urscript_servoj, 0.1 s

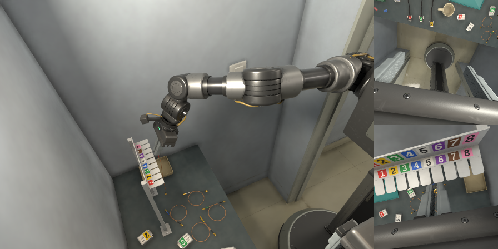R joints 107 -5 118 63 58 1 -151, 747 -418 401, 50 -1 -87, -2 -100 0, 7. L joints 145 1 -143 64 -84 69 128, 556 192 671, 0 0 -100, 0 -100 0, 110. Torso joints 887. Base. Camera 784 184 1145, -18 -66 -73, -92 38 -12
servoj([1.8729, -0.0808, 2.0598, 1.1011, 1.0137, 0.0218, -2.6374]) # right
rq_move(239) # right
servoj([2.5281, 0.0190, -2.4994, 1.1084, -1.4621, 1.2033, 2.2284]) # left
rq_move(0) # left
set_torso([0.887])
set_base([0.000, 0.000, 0.0000])

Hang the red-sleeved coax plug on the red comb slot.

servoj([1.8949, -0.1509, 2.0868, 1.1788, 0.9866, 0.0188, -2.6411]) # right
rq_move(245) # right
servoj([2.5292, 0.0177, -2.5010, 1.1073, -1.4624, 1.2053, 2.2272]) # left
set_base([0.000, 0.000, -0.0002])
